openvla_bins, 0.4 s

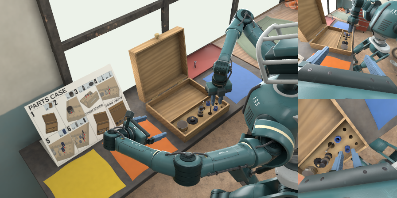R 324 15 1449, 5 72 69, 98 -18 11, 25. L 19 112 1219, 72 -17 67, 65 51 -57, 110. Base. Camera 1907, -5 -72 -69

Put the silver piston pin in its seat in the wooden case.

134 83 130 127 121 120 58 128 128 128 128 128 128 255 128 128 128
